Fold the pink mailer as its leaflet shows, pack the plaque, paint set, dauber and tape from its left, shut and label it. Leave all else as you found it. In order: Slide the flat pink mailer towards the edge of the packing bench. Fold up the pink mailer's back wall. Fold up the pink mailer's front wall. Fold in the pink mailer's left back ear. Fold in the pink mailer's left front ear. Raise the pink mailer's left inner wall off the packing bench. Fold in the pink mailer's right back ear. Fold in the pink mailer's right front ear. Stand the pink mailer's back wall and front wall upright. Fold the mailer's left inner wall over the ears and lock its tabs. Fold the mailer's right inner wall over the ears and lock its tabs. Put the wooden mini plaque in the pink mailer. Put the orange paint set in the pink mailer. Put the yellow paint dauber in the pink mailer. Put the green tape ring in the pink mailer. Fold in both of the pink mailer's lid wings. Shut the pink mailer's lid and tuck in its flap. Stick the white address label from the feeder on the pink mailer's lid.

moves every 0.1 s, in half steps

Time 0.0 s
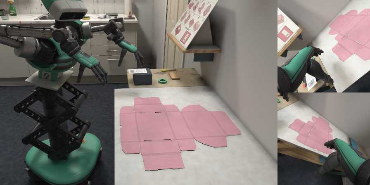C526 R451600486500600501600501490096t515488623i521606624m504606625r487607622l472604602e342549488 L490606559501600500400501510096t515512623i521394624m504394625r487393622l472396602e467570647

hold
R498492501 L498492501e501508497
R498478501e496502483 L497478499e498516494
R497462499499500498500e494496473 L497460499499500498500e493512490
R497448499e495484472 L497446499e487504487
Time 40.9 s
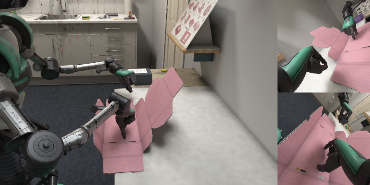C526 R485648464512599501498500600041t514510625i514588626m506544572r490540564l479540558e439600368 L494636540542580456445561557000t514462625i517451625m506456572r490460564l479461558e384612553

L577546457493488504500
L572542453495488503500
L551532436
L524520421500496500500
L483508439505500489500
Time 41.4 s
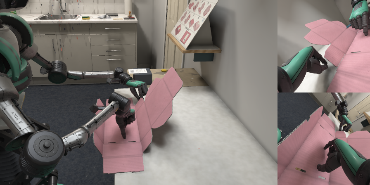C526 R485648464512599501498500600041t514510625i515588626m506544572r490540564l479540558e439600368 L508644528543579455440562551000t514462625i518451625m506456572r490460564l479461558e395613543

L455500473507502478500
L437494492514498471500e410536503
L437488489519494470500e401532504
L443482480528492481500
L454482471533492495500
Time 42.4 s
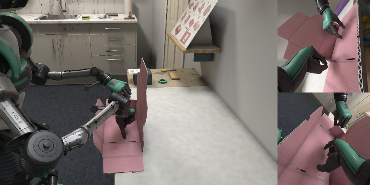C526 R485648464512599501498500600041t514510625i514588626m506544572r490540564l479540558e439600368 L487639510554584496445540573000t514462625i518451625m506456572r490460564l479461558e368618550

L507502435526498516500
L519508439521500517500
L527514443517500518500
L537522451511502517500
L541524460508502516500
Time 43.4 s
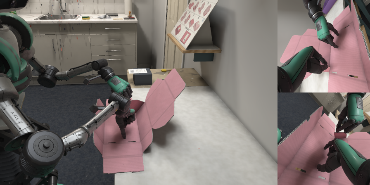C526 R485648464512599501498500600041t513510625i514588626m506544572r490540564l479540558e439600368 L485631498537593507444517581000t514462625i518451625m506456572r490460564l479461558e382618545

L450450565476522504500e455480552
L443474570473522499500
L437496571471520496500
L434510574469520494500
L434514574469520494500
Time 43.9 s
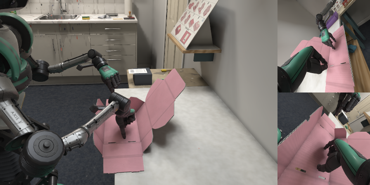C526 R485648464512599501498500600041t514510625i514588626m506544572r490540564l479540558e439600368 L471625513537591482458534584000t514462625i518451625m506456572r490460564l479461558e366615555

L436514573471520493500e437502499
L436518570473518492500
L443540548481512496500
L452564523
L460578501497502499500
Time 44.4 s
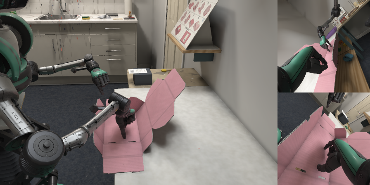C526 R485648464512599501498500600041t514510625i514588626m506544572r490540564l479540558e439600368 L454634527537583458472553580000t514462625i518451625m506456572r490460564l479461558e352616553

L463576489496500498500
L480556463487498492500
L502530438481496489500
L527504450491498501500
L545488481511500517500
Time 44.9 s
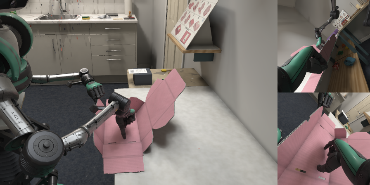C526 R485648464512599501498500600042t513508625i514588626m506544572r490540564l479540558e439600368 L450645519542576451474562574000t514462625i518451625m506456572r490460564l479461558e347621544

L555486496525502529500
L558488492527502533500
L557490481530500530500i500498500
L553492471534498525500
L548496460535498522500
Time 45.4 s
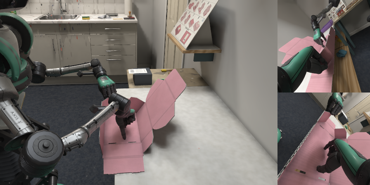C526 R485648464512599501498499600045t513505625i514588626m506544572r490540564l479540558e439600368 L464641516522593471462536585000t514462625i518451625m506457571r490460564l479461558e365616553

L542500455533498521500t500497498
L532502447531498513500
L523504441527500504500t501496498m500500501
L511508437522504497500t501495498i500499499m500500499r500499499l500500499
L503510437519504497500i500499500m500500497r500499498l500499498
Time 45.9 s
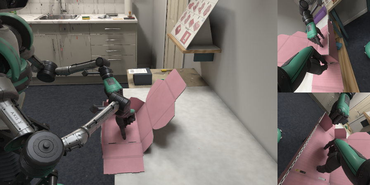C526 R485648464512599501498499600045t513506625i514588626m506544572r490540564l479540558e439600368 L471641504514599494459511591000t514463624i518452625m506456572r490460564l479461558e379615551

L493510440r500500497
L482512445504500502500t500495499m500500498r500500498l500499498
L471518454
L468516464498502504500i500498500
L495488489i500498500r500500499
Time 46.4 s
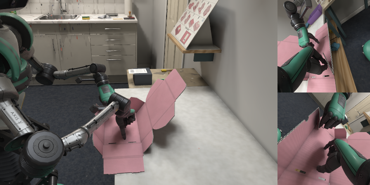C526 R485648464512599501498499600045t513506625i514588626m506544572r490540564l479540558e439600368 L466644491513599498460507592000t514463624i518452625m506456569r490459561l478460555e378618548

L529452514498498501500i500498500
L547428534491490501500i500498500
L539426539483484504500i500498500
L526430543479480505500t500496498i500498500
L520436540478478503500i500498500
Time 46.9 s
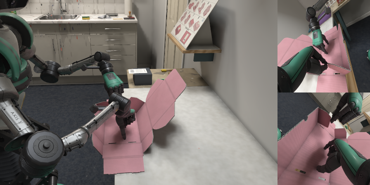C526 R485648464512599501498499600045t513506625i514588626m506544572r490540564l479540558e439600368 L472630496512599491454513588000t514462624i518451625m506456569r490459561l478460555e384614549

L512460525482484502500i500498500
Li500498500
L503500501i500498500
Li500498500
Li500498500
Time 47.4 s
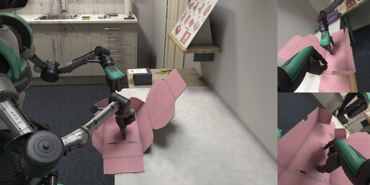C526 R485648464512599501498499600045t513506625i514588626m506544572r490540564l479540558e439600368 L474623500512598482446521581000t514462623i519451625m506456569r490459561l478460555e384614550

Li500498500
Li500498500
L504502499i500498500
Li500498500
Li500498500
Li500498500
Li500498500
L495500511496498498500t500497499i500497500
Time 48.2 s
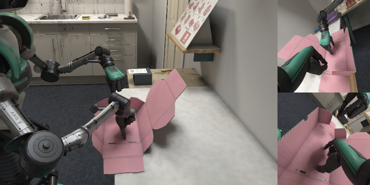C526 R485648464512599501498499600045t513506625i514588626m506544572r490540564l479540558e439600368 L474623500512598483446521582000t514462623i519451625m506456569r490459561l478460555e384614550

L485498532487494492500t500504500i499491502m500500502r500500502l501500501
L473496550480490485500i499489501m500500504r500501503l500500502
L470494556476490482500t500511500i498480502m500500505r500502503
L470496556476490482500t500503501i498492500m500500504r500501503l500500502e420516496
L470496556476488482500t500506501i498492500
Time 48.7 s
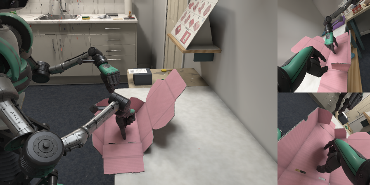C526 R485648464512599501498499600045t513506625i514588626m506544572r490540564l479540558e439600368 L468621511525591468444540573009t514470624i517436627m506456574r491461564l478460557e368617552

L463512552478488481500i499497499r500499502l501501502
L449546546475486478500t501509500i499491499
L439576541474484476500t501503500i499497500l500501501
L432588542475482474500t501506500i499493500
L432588542475482474500
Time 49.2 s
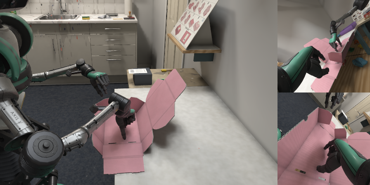C526 R485648464512599501498499600045t513506625i514588626m506544572r490540564l479540558e439600368 L456632523548575455447566554018t515476624i515430626m506456574r491460566l479461559e342622539

L433590540475484474500t500509500i500491500
L440592536475484474500t500512500i500487500
L453596530475486474500t500514500i500486500
L475602520477488472500t500501500i500499500e530516470
L503610508478492471500t500502500i500499500e562520502
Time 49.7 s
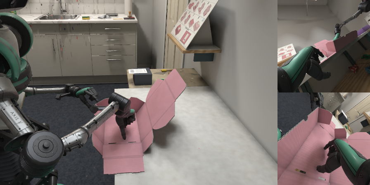C526 R485648464512599501498499600045t513506625i514588626m506544572r490540564l479540558e439600368 L443655532570550449460587530040t515490624i515414626m506456574r491460566l478461559e337626521

L529596500482494476500t500505500i500496499e584520513
L553554500
L567516503498500497500
L571502505
L559492506503502505500i500501500
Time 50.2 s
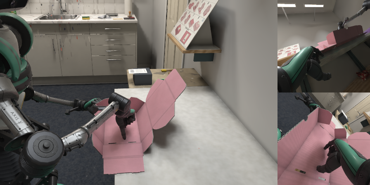C526 R485648464512599501498499600045t513506625i514588626m506544572r490540564l479540558e439600368 L455667533576537447470593521046t515495624i515410625m506456574r491460566l478461559e357629525

L534468508509504513500i500501500
L511444512514510517500
L501432516516516520500
L505430518517522522500i500499500e477476566
L514432517519528521500
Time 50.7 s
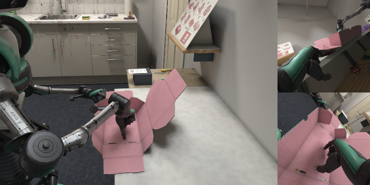C526 R485648464512599501498499600045t513506625i514588626m506544572r490540564l479540558e439600368 L459655535564553444460585536046t515495624i515412625m506456574r491460566l478461559e353626534

L518436517520530518500
L520436515518532517500
L523436509517534515500
L530434494516534513500i500498500
L536434478514536510500
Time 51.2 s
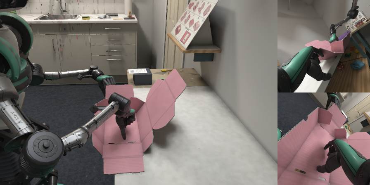C526 R485648464512599501498499600045t513506625i514588626m506544572r490540564l479540558e439600368 L463639537539570440463571560046t515495624i515411625m506456574r491460566l478461559e362618551

L539434464513536508500
L542438455511536505500
L544450444507536503500
L544464434504536502500
L542478426501532502500i499499500
